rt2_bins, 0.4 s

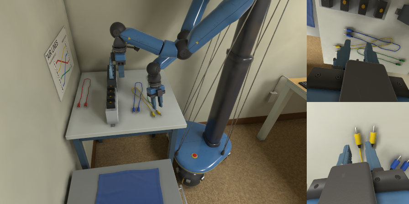R 422 164 47, -10 24 -97, 92 38 0, 33. L 616 100 241, 0 0 -100, 0 -100 0, 33. Base. Camera 612 997 745, -15 -77 -62, -99 17 3

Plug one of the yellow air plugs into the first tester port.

0 127 133 108 128 128 128 196 128 128 128 128 128 128 167 128 128 128
